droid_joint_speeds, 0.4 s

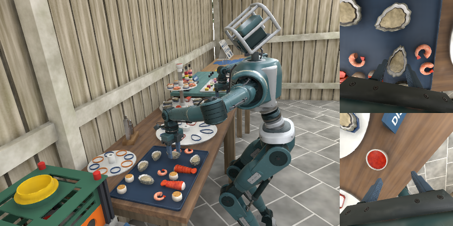R joints 81 99 -90 135 -94 82 -100, 275 -377 869, 1 2 -100, -70 -71 -2, 78. L joints 105 78 -121 115 -94 74 16, 373 371 829, 0 -1 -100, -35 -93 1, 48. Torso joints 334. Base. Camera -68 1366 1446, 38 -86 -35, -92 -37 -10

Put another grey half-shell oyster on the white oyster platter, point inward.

[0.01, 0.00, 0.01, 0.00, 0.01, 0.01, 0.00, 0.29, 0.14, -0.37, -0.02, 0.49, 0.02, 0.02, 1.03, 0.60, -0.004, 0.000, 0.000, 0.000]
